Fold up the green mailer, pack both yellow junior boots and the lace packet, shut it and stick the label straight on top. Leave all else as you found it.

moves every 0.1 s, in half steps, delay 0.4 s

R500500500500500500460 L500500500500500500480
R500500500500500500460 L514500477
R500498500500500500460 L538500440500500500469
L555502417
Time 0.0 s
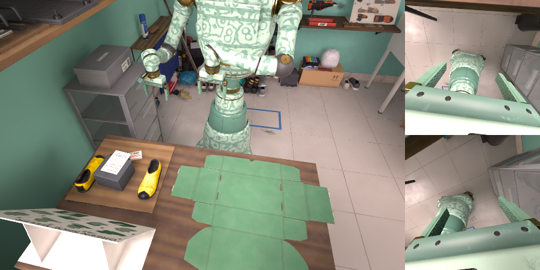C544 R436681508500600500407500536110e447647577 L509664486501600500407501536110e579616469

L558502411500500500480
R501500501 L558502411e558500499
R501500501500500500460 L556502413499500501481e552502502
R500500500500500500460 L556502413e544496501
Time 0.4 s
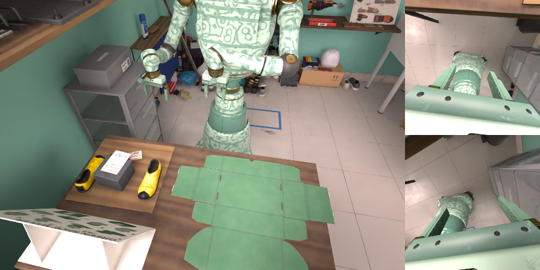C544 R436681508500600500407500536110e447647577 L516664474501600501407501536071e587615467

R500498500500500500460 L556502413500500500480e538494501
R500498500500500500470 L555502411
L554502413497500500488
L555500411
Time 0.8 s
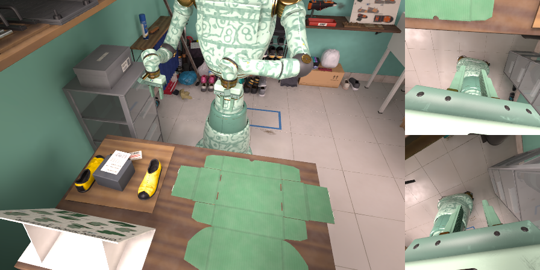C544 R436681508500600500407500536030e447647577 L528665455500600501407500536032e599614467

L556500413
L556500413
L556502413
L554502413
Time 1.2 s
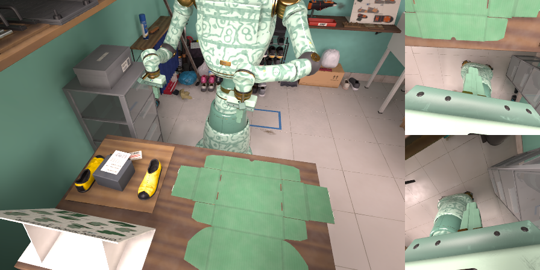C544 R436681508500600500407500536000e447647577 L540665435500600501407500536000e604612467

L554500413
L541500437
L517500474
L502498496
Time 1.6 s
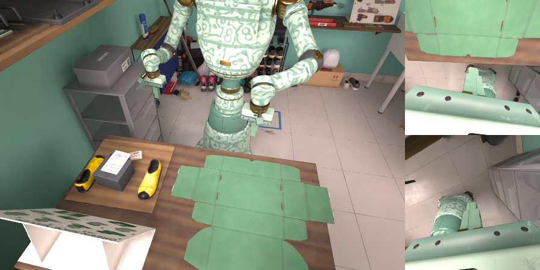C544 R436681508500600500407500536000e447647577 L553666412500600501407500536000e604609465

hold
hold
hold
hold
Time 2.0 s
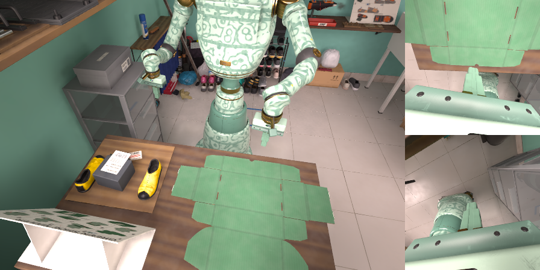C544 R436681508500600500407500536000e447647577 L557666407500600500407500536000e601607464

R499500501499498501500
R495500497498496504500
R489502491497494508500
R482502486495492512500
R476502481496488517500
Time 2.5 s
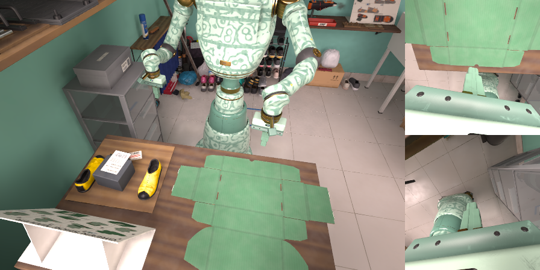C544 R435681508499600500406500535000e447647577 L557666407500600500407500536000e601607464

R470500475494484521500
R467498468493482525500e502500490
R463494461491480529500e502500490
R459490456489476533500
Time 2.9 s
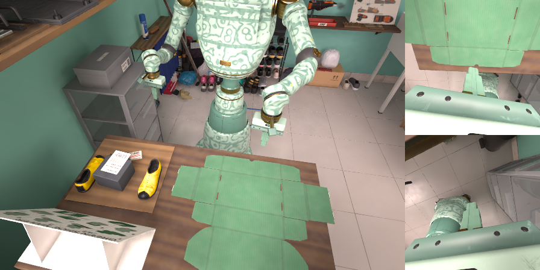C544 R432682506492600497405494531000e448648575 L557666407500600500407500536000e601607464

R458484449488472537500
R460476439489468542500
R462466432490464546500
R466458426488462550500
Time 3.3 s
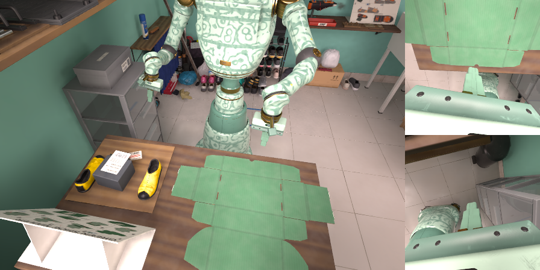C544 R424681498474596490405475517000e449648573 L557666407500600500407500536000e601607464

R474448419487460552500e515502481
R484438413488456556500e517502480
R497426406486454560500e516502478
R515418402486452563500e514502477
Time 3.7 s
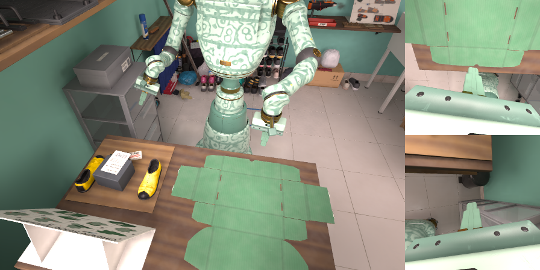C544 R415675485449582474416446497000e450648568 L557666407500600500407500536000e601607464

R533412399489450566500e516500475
R554406399489448569500e516500475
R578402401487446573500e516498475
R598402408487444576500e513496475
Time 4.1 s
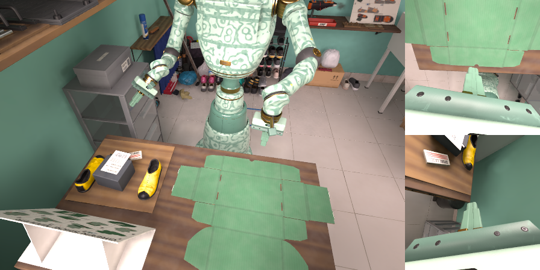C544 R412661465433553448450416479000e454648563 L557666407500600500407500536000e601607464

R612406415489444582500e506494473
R622412424490444589500e499490469
R626422434491446596500e491486468
R629440447492446600500e484480466
